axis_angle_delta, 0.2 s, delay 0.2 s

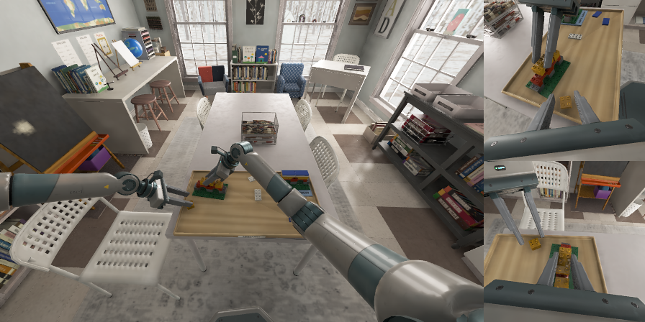R 688 108 86, 16 62 -77, 97 -24 0, 31. L 603 193 65, 23 -60 -77, -94 -35 0, 48. Base. Camera 139 -6 713, 73 -7 -68, -9 -100 0

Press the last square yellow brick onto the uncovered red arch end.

right position: 0.0 -0.1 0.0; gripper: 0.0
left position: 0.0 -0.2 0.0
base: 0.0 0.0 0.0
